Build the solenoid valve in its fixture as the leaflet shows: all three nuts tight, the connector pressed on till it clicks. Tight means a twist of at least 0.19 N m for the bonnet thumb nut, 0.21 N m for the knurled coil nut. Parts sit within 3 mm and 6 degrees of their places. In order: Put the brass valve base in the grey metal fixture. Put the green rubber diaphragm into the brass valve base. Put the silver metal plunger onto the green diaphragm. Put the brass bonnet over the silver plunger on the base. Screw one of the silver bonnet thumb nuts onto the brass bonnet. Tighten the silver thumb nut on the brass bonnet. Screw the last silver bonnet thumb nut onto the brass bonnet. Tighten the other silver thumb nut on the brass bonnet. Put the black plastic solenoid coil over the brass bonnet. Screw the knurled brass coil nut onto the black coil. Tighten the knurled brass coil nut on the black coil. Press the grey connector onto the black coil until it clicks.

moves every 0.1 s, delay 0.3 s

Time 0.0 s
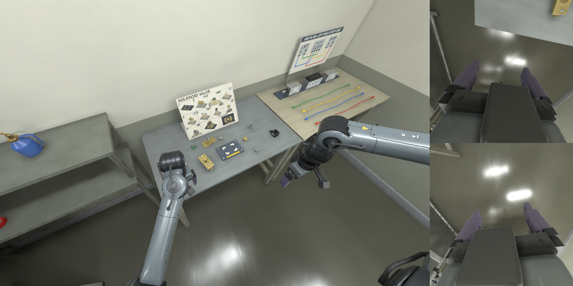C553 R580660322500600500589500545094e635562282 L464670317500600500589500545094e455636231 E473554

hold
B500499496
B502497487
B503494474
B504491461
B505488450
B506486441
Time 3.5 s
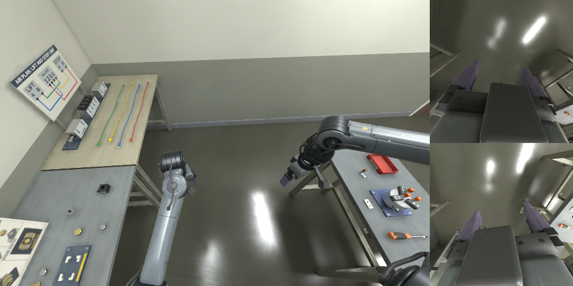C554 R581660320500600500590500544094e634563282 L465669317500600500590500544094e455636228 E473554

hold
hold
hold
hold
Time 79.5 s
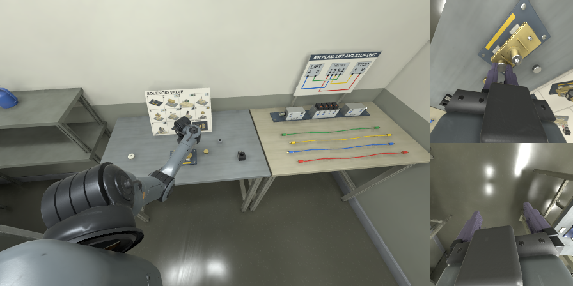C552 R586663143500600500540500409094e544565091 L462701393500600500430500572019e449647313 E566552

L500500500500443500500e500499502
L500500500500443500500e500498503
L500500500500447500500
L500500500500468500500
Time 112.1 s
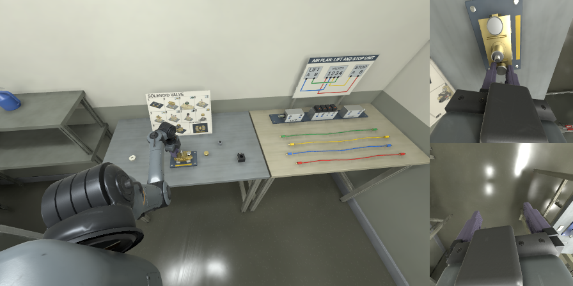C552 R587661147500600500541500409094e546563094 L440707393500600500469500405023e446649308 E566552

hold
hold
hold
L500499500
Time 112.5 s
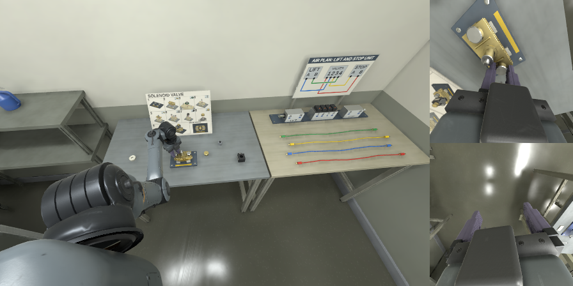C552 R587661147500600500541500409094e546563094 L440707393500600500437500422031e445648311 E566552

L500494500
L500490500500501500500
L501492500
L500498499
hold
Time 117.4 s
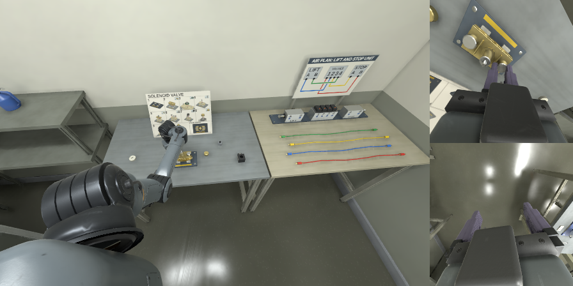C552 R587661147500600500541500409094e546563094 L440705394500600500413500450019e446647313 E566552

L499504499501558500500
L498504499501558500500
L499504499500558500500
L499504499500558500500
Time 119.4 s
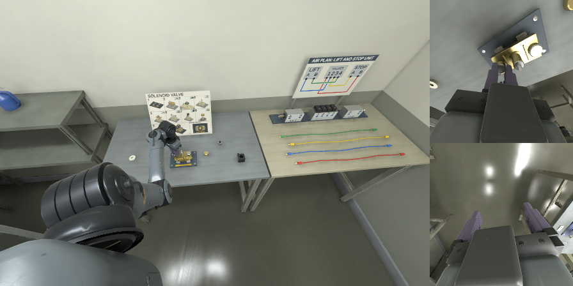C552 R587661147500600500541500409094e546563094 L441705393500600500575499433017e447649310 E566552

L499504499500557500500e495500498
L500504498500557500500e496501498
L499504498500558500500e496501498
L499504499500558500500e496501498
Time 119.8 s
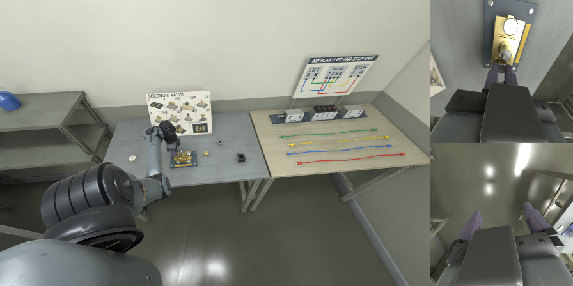C552 R587661147500600500541500409094e546563094 L440705394500600500496500400018e445647314 E566552

L498504499500558500500e495501499
L498504499500558500500e495502499
L498504499501558500500e494501498
L498504500501557500500e493500499
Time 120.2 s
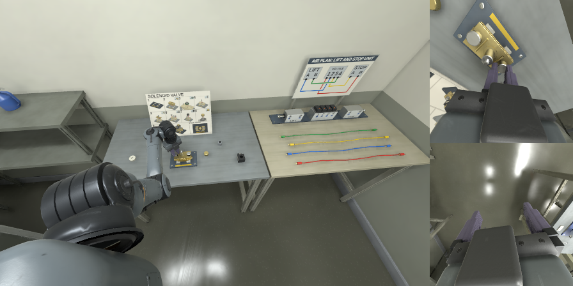C552 R587661147500600500541500409094e546563094 L441705394500600500421500439018e445647314 E566552

L498504500500557501500e491498504
L498504500500554501500e491497505
L498500500500534500500e497499502
L498497498
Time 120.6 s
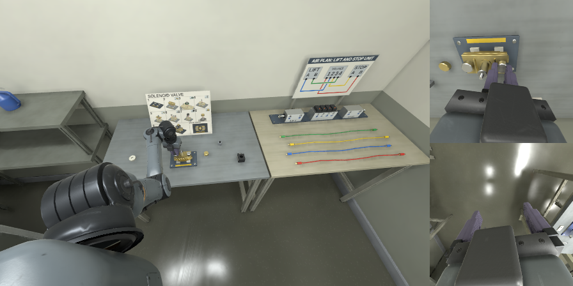C552 R587661147500600500541500409094e546563094 L441705393501600500402501522018e445647314 E566552

L499497499
hold
hold
hold
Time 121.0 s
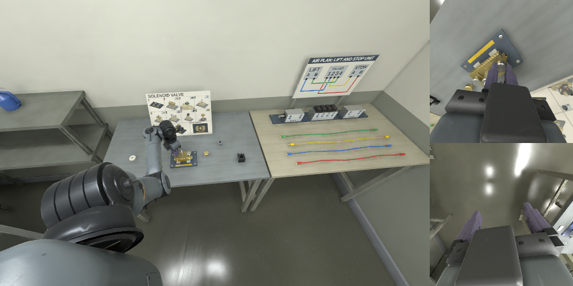C552 R587661147500600500541500409094e546563094 L440705393500600500426500567018e445646316 E566552

L500500500500476500500
L500500500500452500500
L501501499500444500500
L500500500501443500500
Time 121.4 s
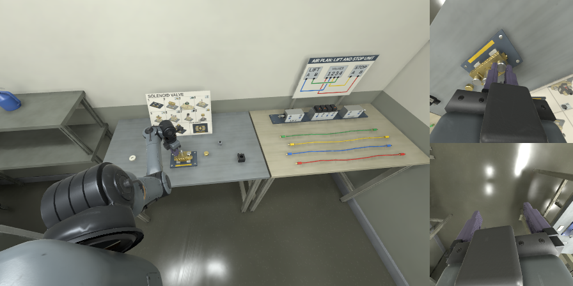C552 R587661147500600500541500409094e546563094 L440704394500600500422500563018e445646316 E566552

L500500500501443501500
L500500500500444501500
L500500500500444500500
L500500500500444500500
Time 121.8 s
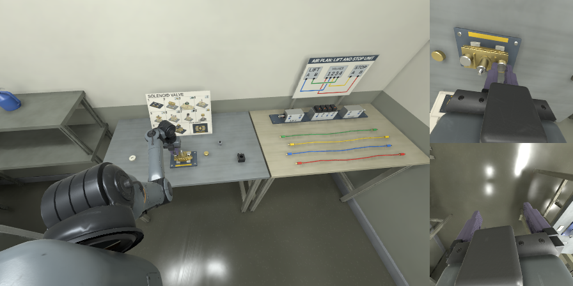C552 R587661147500600500541500409094e546563094 L440704393500600500402500482018e447648310 E566552

L500500500500443500500
L500500500500443501500
L500500500500444501500
L500500500500444500500
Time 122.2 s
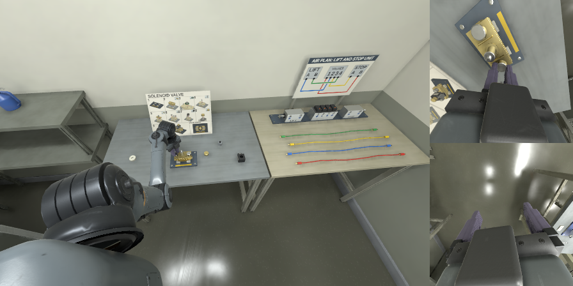C552 R587661147500600500541500409094e546563094 L440704393500600500451500413018e448650306 E566552

L500500500500443500500
L500500500500443501500
L500500500500444501500
L500500500500444500500
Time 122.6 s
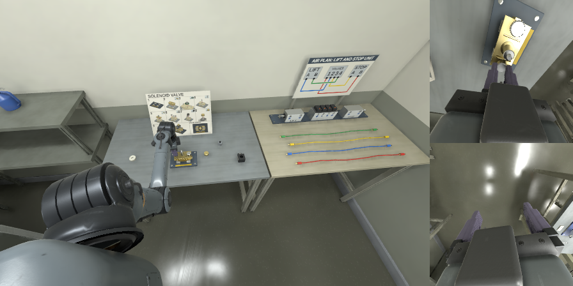C552 R587661147500600500541500409094e546563094 L440704393500600500536499407018e447651304 E566552

L500500500500444500500
L500500500500444500500
L500501500500443500500
L500501500500443500500
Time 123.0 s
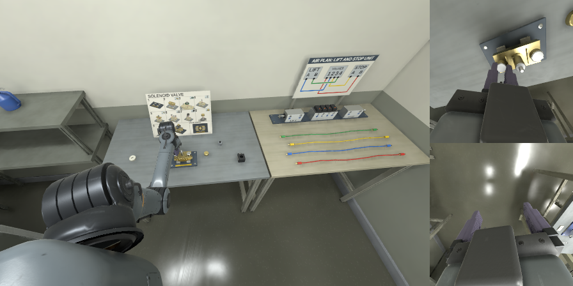C552 R587661147500600500541500409094e546563094 L440704393500600500595500468018e446651303 E566552

L500500501500443501500
L500499501500444501500e498495514
L500500500500444500500
L500500500500443500500
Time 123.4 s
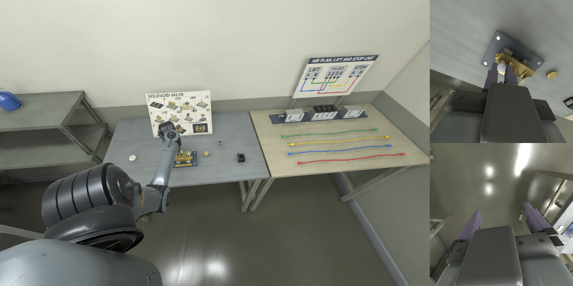C552 R587661147500600500541500409094e546563094 L440704393500600500585500552018e446650306 E566552

L500500499500443500500
L500500500500444500500e500496508
L500500500500443500500e500499504
L500500500500444500500e499499501
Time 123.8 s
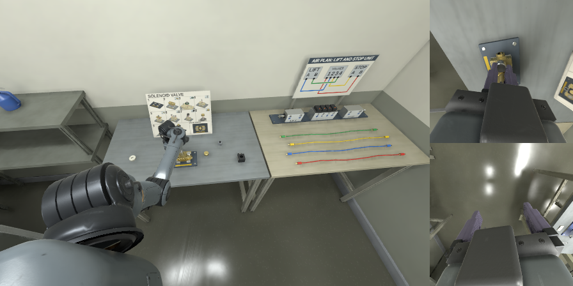C552 R587661147500600500541500409094e546563094 L440704393500600500514500599018e445648311 E566552

L500500500500444500500e500500500
L500500500500443500500e500500499
L500500500500443500500e500500500
L500500500500443500500e500500500
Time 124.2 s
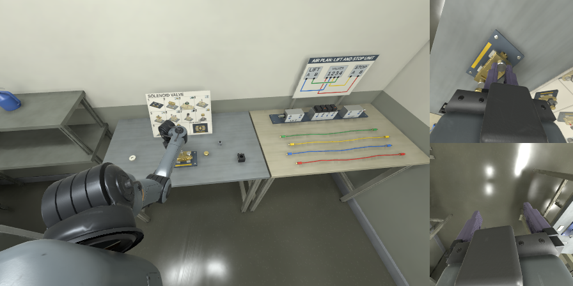C552 R587661147500600500541500409094e546563094 L440704393500600500433500574018e446647314 E566552

L500500500500443500500e500501499
L500500500500443500500e500500501
L500500500500443500500e501498504
L500500500500448500500e501497505
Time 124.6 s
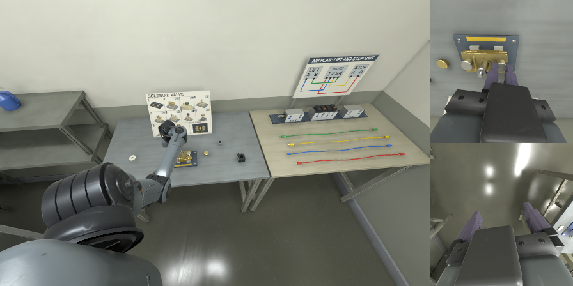C552 R587661147500600500541500409094e546563094 L440704394500600500400500496018e446647314 E566552

L500500500500468500500
L500500500500489500500
hold
hold
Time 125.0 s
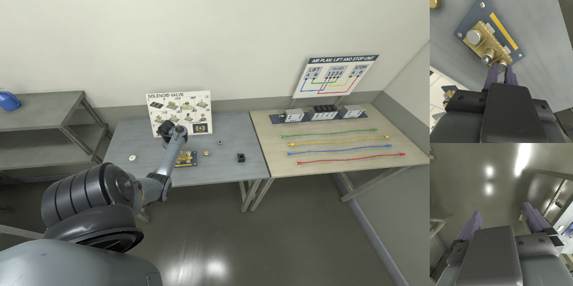C552 R587661147500600500541500409094e546563094 L440704393500600500433500426018e446646315 E566552

L500503500
L500507500500504500500
L500505500500525500500
L500504499500547500500
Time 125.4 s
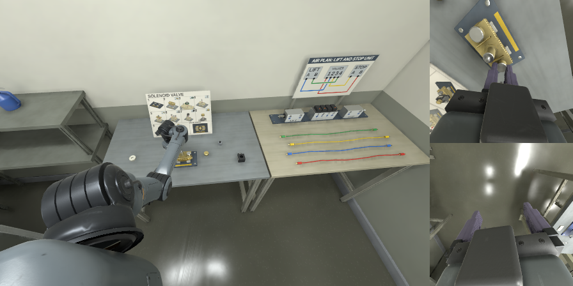C552 R587661147500600500541500409094e546563094 L440704393500600500436500423018e446646315 E566552

L499504499500555500500
L499504499500557500500
L499504499500558500500
L499504499501558500500
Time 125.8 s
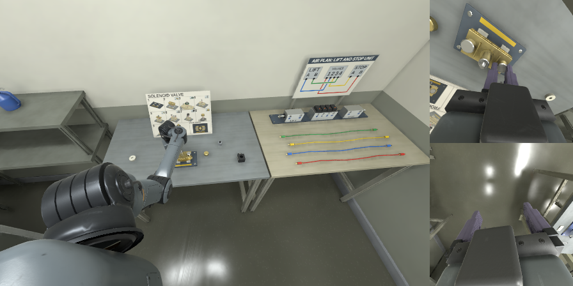C552 R587661147500600500541500409094e546563094 L441705394500600500408500460019e447647313 E566552

L499504499501558500500
L498504499500558500500
L498504500500558500500
L499504500501558500500
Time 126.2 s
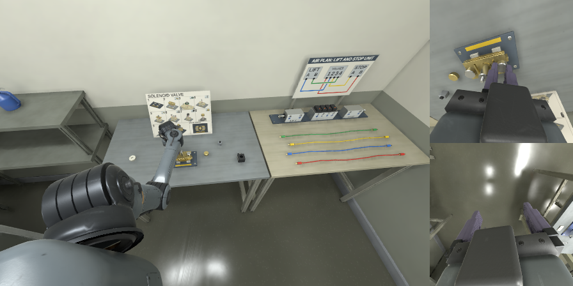C552 R587661147500600500541500409094e546563094 L441705394501600500411501545018e446649308 E566552

L499504499500558500500
L500504499500558500500
L499504498500558500500
L499504499500558500500
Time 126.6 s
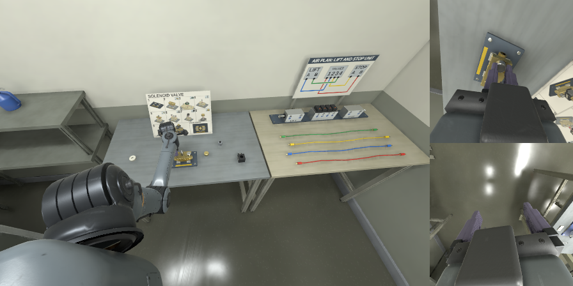C552 R587661147500600500541500409094e546563094 L440705394500600500478500597018e446651304 E566552

L499504499500558500500
L498504499500557500500
L498504499500557500500
L498504500500558500500e498498507
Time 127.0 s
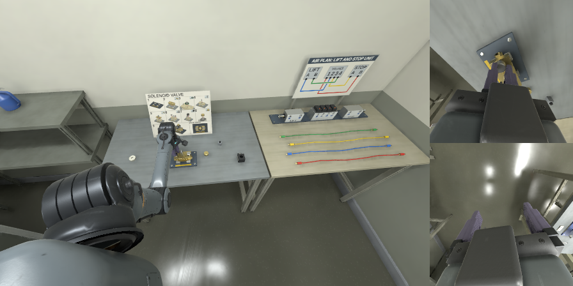C552 R587661147500600500541500409094e546563094 L441705394500600500561500579018e447651303 E566552

L498504500500558500500e497497509
L498504500500558500500e496497509
L499504499500557500500e495496510
L499504499500558500500
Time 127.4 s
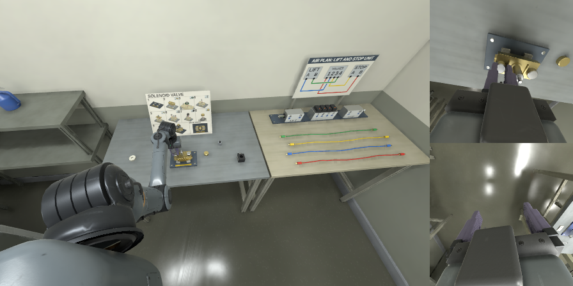C552 R587661147500600500541500409094e546563094 L441705394500600500600500504018e447650305 E566552

L499504498500558500500
L499504498500558500500
L498504499500558501500
L498504499500558501500e493498505
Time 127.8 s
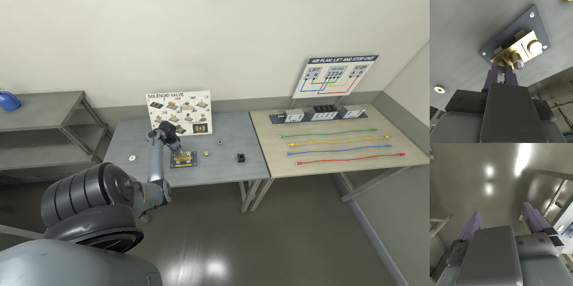C552 R587661147500600500541500409094e546563094 L441705394500600500575500433019e446649309 E566552

L498504499499557500500e497501499
L498504499500557500500e496500499
L497504499500558500500e494500499
L497504500500558501500e494501499
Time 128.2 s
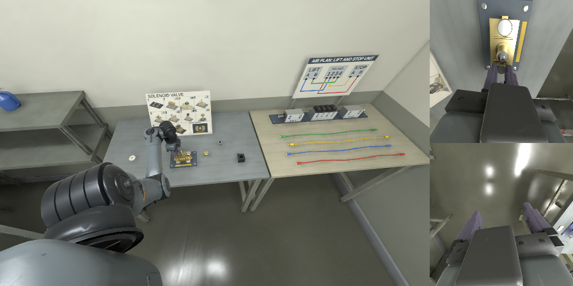C552 R587661147500600500541500409094e546563094 L441705394500600500485500401019e445647314 E566552

L498504500501558501500e494501498
L498504499500557500500e495501498
L499504498500557500500e496500499
L499504498500558500500e495500500
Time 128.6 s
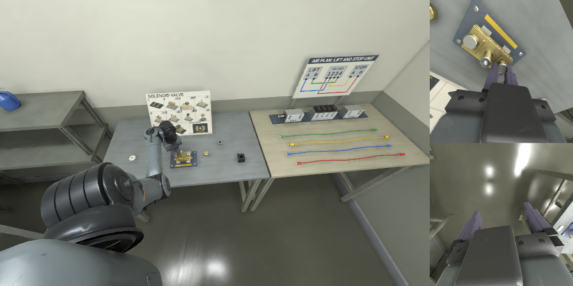C552 R587661147500600500541500409094e546563094 L440705394500600500415500448018e445647314 E566552

L498504498500558500500e494498502
L498504498500554500500e492497504
L498500499500533501500e497498503
L498497499500512501500
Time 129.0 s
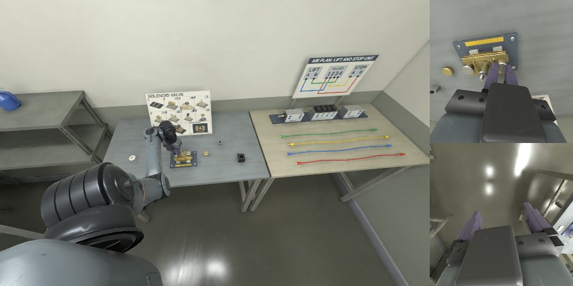C552 R587661147500600500541500409094e546563094 L441705394500600500402500522018e444646314 E566552

hold
hold
hold
hold
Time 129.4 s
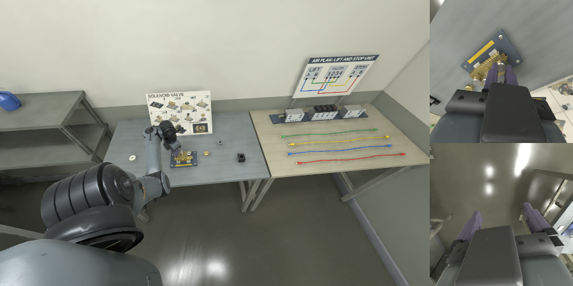C552 R587661147500600500541500409094e546563094 L440705393500600500426500568018e444646316 E566552

L500500500500475500500
L500500500500451500500
L500500499500444500500
L500500500500443500500
L500500500500443500500
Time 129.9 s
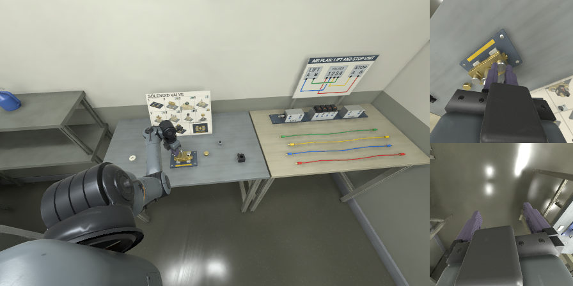C552 R587661147500600500541500409094e546563094 L440704394500600500417500555018e445646315 E566552

L500500500500444501500
L500500500500444501500
L500500500501443501500
L500501500501443500500
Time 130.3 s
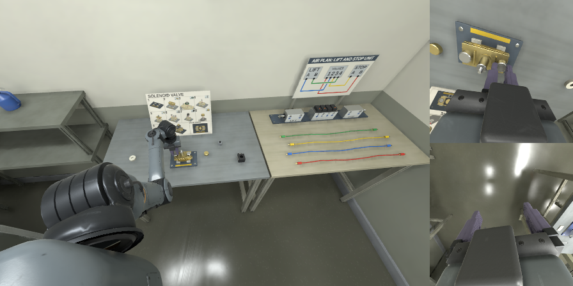C552 R587661147500600500541500409094e546563094 L440704393501600499404500471018e447649309 E566552

L500500500500444500500
L500500500500444500500
L500500500500444501500
L500500499500444501500
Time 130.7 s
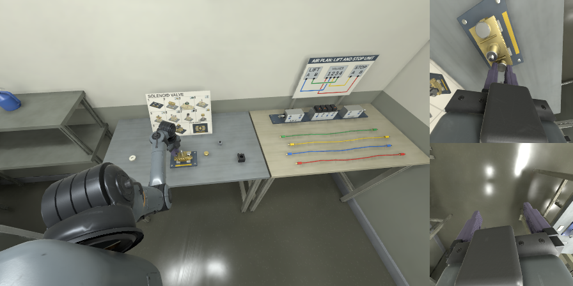C552 R587661147500600500541500409094e546563094 L440705393500600500461500408018e447650305 E566552

L500500501500443500500
L500500501500443500500
L500500500500444500500
L500500500500444500500
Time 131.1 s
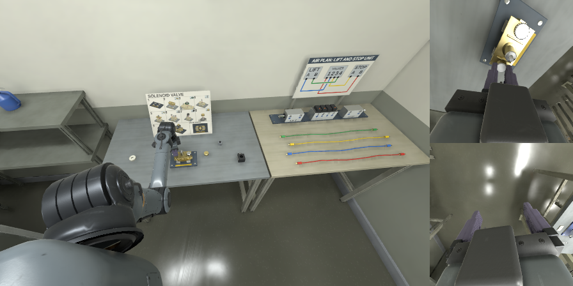C552 R587661147500600500541500409094e546563094 L440704393500600500546500411018e447651303 E566552

L500500500500443500500
L500500500500444500500
L500501500500444500500
L500500500500443501500
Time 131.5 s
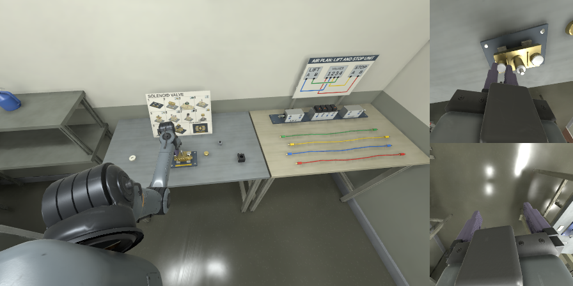C552 R587661147500600500541500409094e546563094 L440705393500600500598500479018e446651304 E566552

L500499500500443500500e498495514
L499500500500443500500
L500500501499443500500
L500500500499444500500
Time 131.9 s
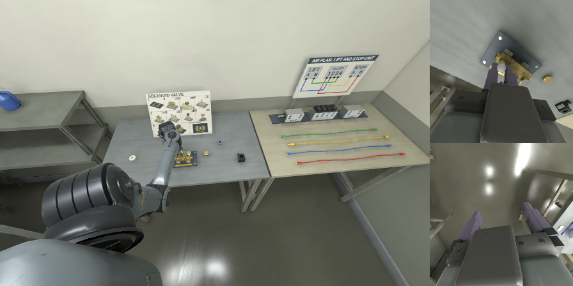C552 R587661147500600500541500409094e546563094 L440705394500600500579500561018e445650306 E566552

L500500500500444500500e501496507
L500500500500444500500e501499501
L500501499500444500500e500500500
L500500500500443500500e500500500
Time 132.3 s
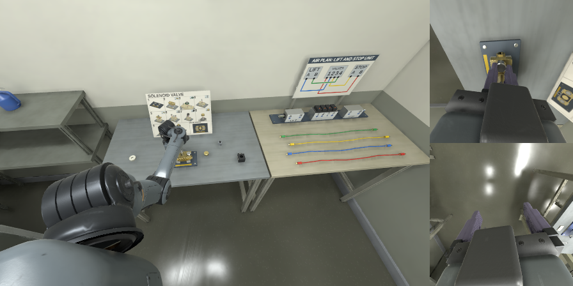C552 R587661147500600500541500409094e546563094 L440704393500600500503500600018e446647313 E566552

L500499500500443500500e499500499
L500500500500443500500e500500500
L500501500500443500500e500500500
L500500500500443500500e500500499
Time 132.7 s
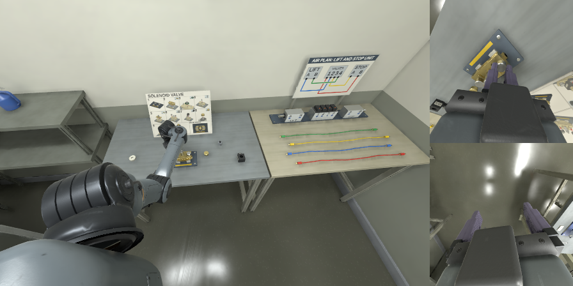C552 R587661147500600500541500409094e546563094 L440704393500600500425500567018e446647314 E566552

L500499500500443500500e500499501
L500500500500443500500e501497505
L500500500500447500500e501497506
L500500500500468500500
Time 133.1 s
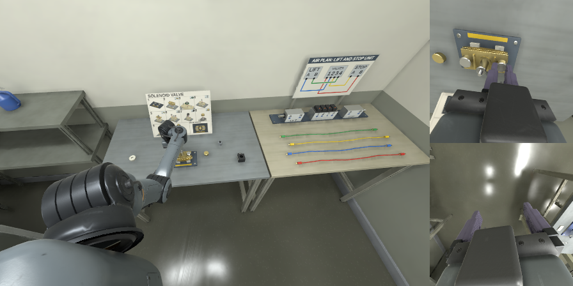C552 R587661147500600500541500409094e546563094 L440704393500600500401500485018e446647314 E566552

L500500500500490500500
hold
hold
L500504500
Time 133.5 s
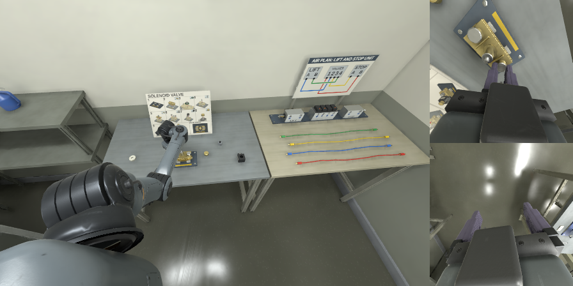C552 R587661147500600500541500409094e546563094 L440704393500600500435500424018e447646315 E566552

L500507500500504500500
L501505500500524500500
L500504499500546501500
L500504499500556500500
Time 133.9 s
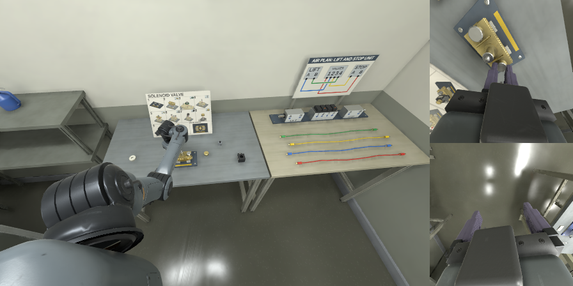C552 R587661147500600500541500409094e546563094 L440705393500600500436500423018e448646316 E566552

L500504499500558500500
L499504499500557500500
L499504499500557500500
L499504499501558500500
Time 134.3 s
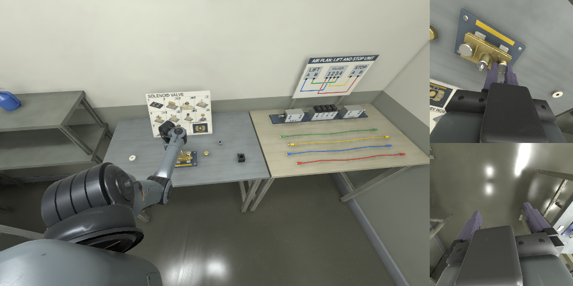C552 R587661147500600500541500409094e546563094 L440705394500600500404500471019e447648312 E566552

L499504499501559500500
L498504499500558500500
L498504500500557500500
L499504500500558500500
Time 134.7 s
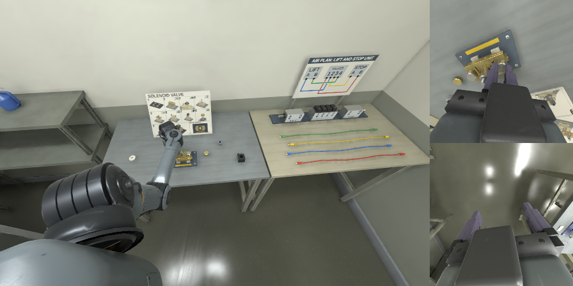C552 R587661147500600500541500409094e546563094 L441705394500600500416501554018e446650307 E566552

L500504499500558500500
L500504499500558500500
L500504499500558500500
L500504498500558500500
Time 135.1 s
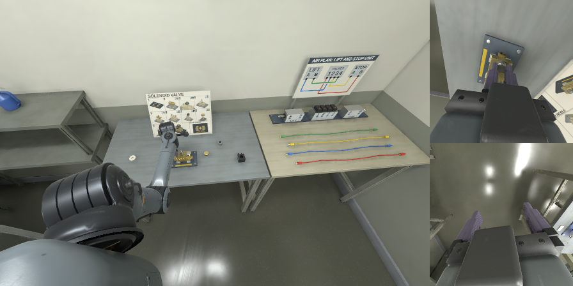C552 R587661147500600500541500409094e546563094 L440705394500600500488500599018e446651304 E566552

L500504498500557500500
L500504498499558500500
L499504498499558500500e499497508
L499504499500558500500
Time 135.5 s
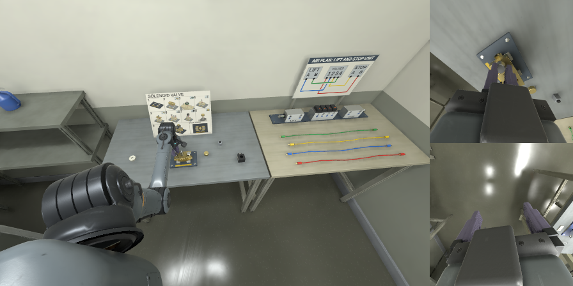C552 R587661147500600500541500409094e546563094 L440705394500600500569500572018e447651303 E566552

L498504499500558500500
L498504499500557500500
L498504500500557500500
L498504499500558500500
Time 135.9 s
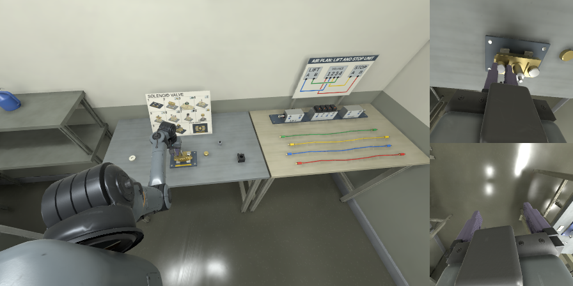C552 R587661147500600500541500409094e546563094 L441705394500600500600500504018e447650306 E566552

L498504499500558500500
L498504499500558501500
L498504499500558501500e492497506
L498504499500558500500e495499501
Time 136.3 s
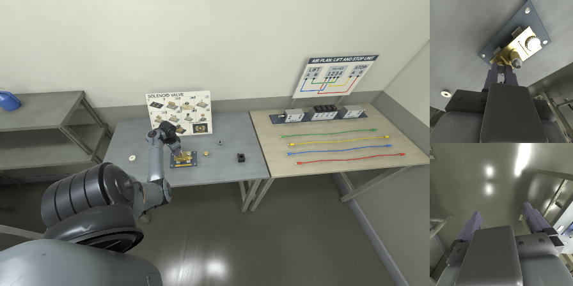C552 R587661147500600500541500409094e546563094 L441706394500600500558500419018e446648310 E566552

L498504499500557500500e495500500
L498504500500558500500e495500498
L498504500500558500500e495501498
L498504499500558500500e494501498
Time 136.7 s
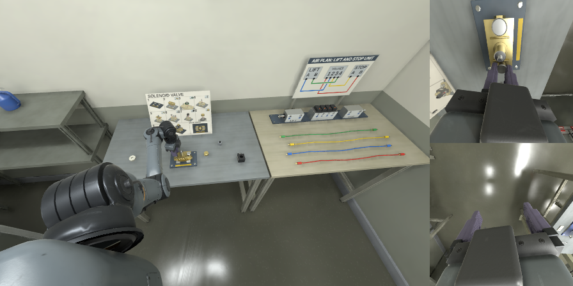C552 R587661147500600500541500409094e546563094 L441705393500600500475500403019e445647314 E566552

L498504499500557500500e495501498
L498504499501557500500e495501498
L498504499501558500500e494501499
L498504500500558500500e491498503
